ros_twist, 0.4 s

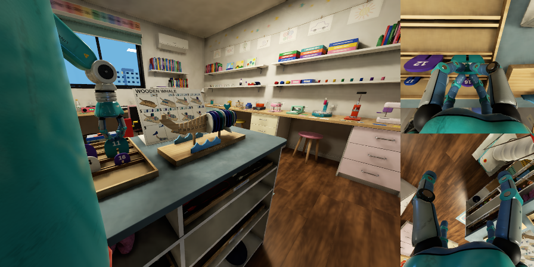R 371 -196 1179, 0 0 -100, 0 100 0, 126, tips 0 -73 123, 72 0 123, 0 72 123, -72 0 123. L 176 626 932, 1 0 -100, 70 71 0, 15, tips 0 15 122, 14 0 121, 0 -14 121, -14 0 121. Base. Head 52 17. Camera 134 73 1088, 59 75 -30, 78 -62 0

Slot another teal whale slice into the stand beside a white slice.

right_twist: {linear: {x: 0.000, y: 0.000, z: 0.000}, angular: {x: 0.00, y: 0.00, z: 0.00}}
right_gripper: {position: 0.126}
right_thumb: {thumb_x: 0.000, thumb_y: 0.000, thumb_z: 0.000}
right_index: {index_x: 0.000, index_y: 0.000, index_z: 0.000}
right_middle: {middle_x: 0.000, middle_y: 0.000, middle_z: 0.000}
right_ring: {ring_x: 0.000, ring_y: 0.000, ring_z: 0.000}
left_twist: {linear: {x: 0.002, y: 0.000, z: -0.001}, angular: {x: 0.00, y: 0.00, z: 0.00}}
left_gripper: {position: 0.010}
left_thumb: {thumb_x: 0.000, thumb_y: -0.008, thumb_z: 0.003}
left_index: {index_x: 0.004, index_y: 0.000, index_z: 0.006}
left_middle: {middle_x: 0.000, middle_y: 0.004, middle_z: 0.006}
left_ring: {ring_x: 0.006, ring_y: 0.000, ring_z: 0.006}
cmd_vel: {linear: {x: 0.000, y: 0.000}, angular: {z: 0.000}}
head: {pan: 0.00, tilt: 0.00}
